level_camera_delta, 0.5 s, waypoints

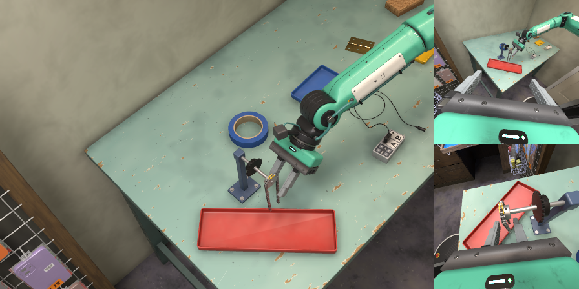R 17 1014 597, -51 72 -47, -68 1 74, 30. L -58 742 143, 6 46 89, 100 -3 -5, 110. Camera 1134, -10 81 58, 99 12 0

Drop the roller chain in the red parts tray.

R499499500500500500470 L500500500500500500500
